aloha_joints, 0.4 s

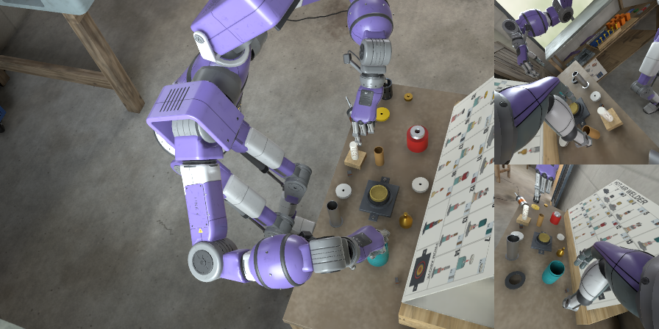R joints 47 54 -9 101 84 -83 -42, 472 -294 183, 1 0 -100, 50 87 1, 72, tips 15 3 124, 24 90 126, 7 90 126, -10 40 66. L joints 88 55 -79 124 87 -54 -33, 370 69 160, 6 -2 -100, 7 100 -2, 54, tips 16 1 124, 16 -94 125, 6 -43 75, -10 -41 66. Torso joints 433. Base. Camera 709 -817 1527, -38 42 -82, 91 35 -23
[1.539, 0.964, -1.378, 2.168, 1.521, -0.940, -0.577, 0.57, 0.016, 0.001, 0.124, 0.016, -0.094, 0.125, 0.006, -0.043, 0.075, -0.010, -0.041, 0.066, 0.822, 0.940, -0.156, 1.768, 1.465, -1.441, -0.732, 0.75, 0.015, 0.003, 0.124, 0.024, 0.090, 0.126, 0.007, 0.090, 0.126, -0.010, 0.040, 0.066, 0.433, 0.000, 0.000, 0.000]

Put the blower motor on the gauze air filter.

[1.386, 1.210, -1.393, 2.252, 1.619, -0.809, -1.233, 0.46, 0.015, -0.004, 0.124, 0.015, -0.090, 0.126, 0.006, -0.043, 0.074, -0.010, -0.041, 0.066, 0.823, 0.940, -0.157, 1.768, 1.464, -1.441, -0.731, 0.75, 0.015, 0.003, 0.124, 0.024, 0.090, 0.126, 0.007, 0.090, 0.126, -0.010, 0.041, 0.066, 0.433, 0.000, 0.000, 0.000]
